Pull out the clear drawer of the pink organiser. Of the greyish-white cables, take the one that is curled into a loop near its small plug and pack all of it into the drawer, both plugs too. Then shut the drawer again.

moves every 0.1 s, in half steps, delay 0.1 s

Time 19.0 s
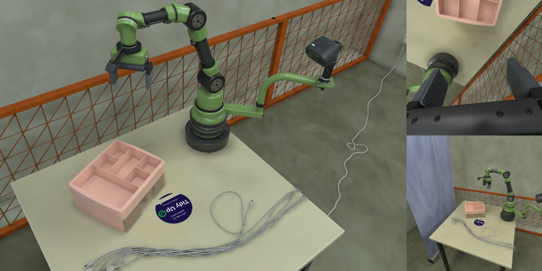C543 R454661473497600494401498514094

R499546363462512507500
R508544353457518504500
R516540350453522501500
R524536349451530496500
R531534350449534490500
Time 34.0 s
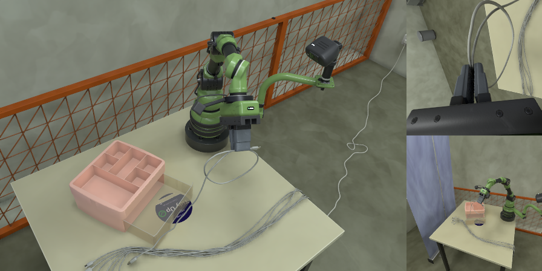C543 R529649398508574433460564565006

R456372498453538463500
R455376505455536462500
R453384512456534459500
R451390517458532459500
R442404523463532456500
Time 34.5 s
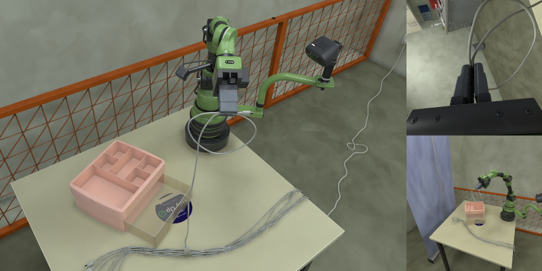C543 R520623399504547412495588547006

R435416526470534456500
R423438528478536455500
R417454531484538455500
R413470530487538456500
R412478528488536459500
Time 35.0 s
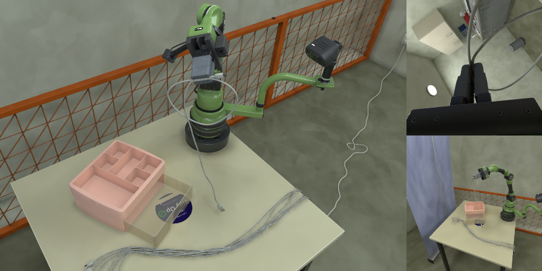C543 R503605405490526404540589520006

R413484526487534462500
R417486524488534464500
R419490524487532467500
R422492520488530470500
R432496518487526473500
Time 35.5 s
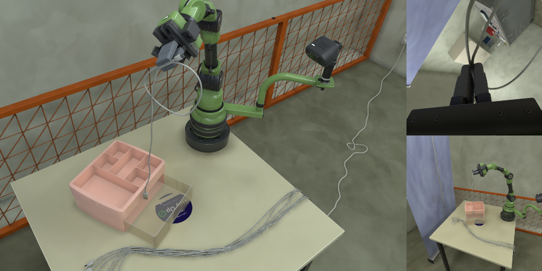C543 R486602411474523406565576501006

R443498514489522478500
R463500510492514486500
hold
hold
hold
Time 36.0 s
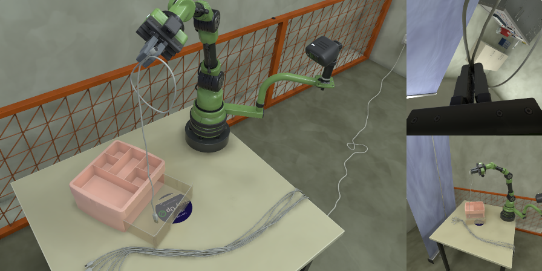C543 R475602414464521409574565486006

hold
hold
hold
hold
hold
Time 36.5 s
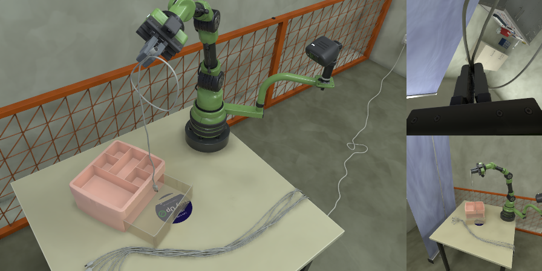C543 R475602414464521409574565486006

hold
hold
hold
hold
hold
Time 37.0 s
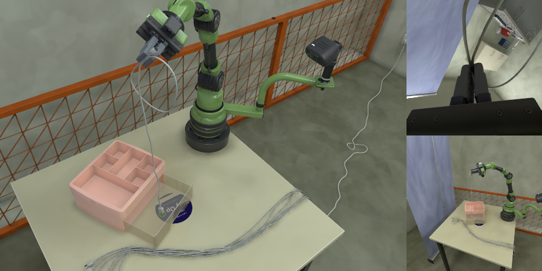C543 R475602414464521409574565486006

hold
hold
hold
hold
hold
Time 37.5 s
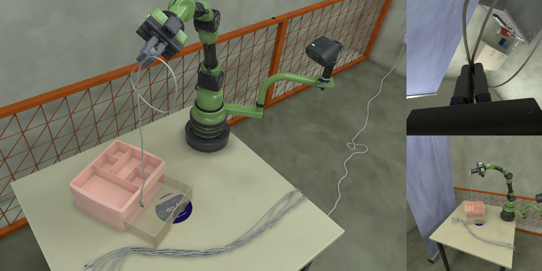C543 R475602414464521409574565486006

hold
hold
hold
hold
hold
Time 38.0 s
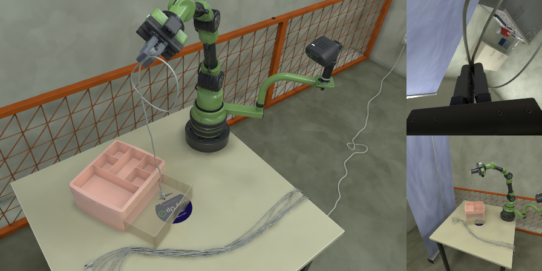C543 R475602414464521409574565486006

hold
hold
hold
hold
hold
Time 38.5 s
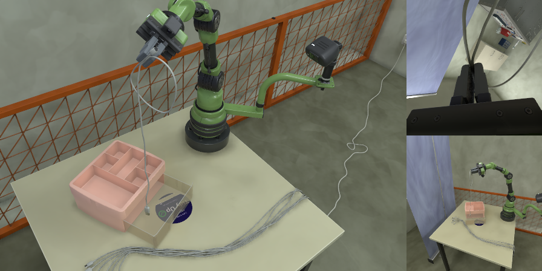C543 R475602414464521409574565486006

hold
hold
hold
hold
hold
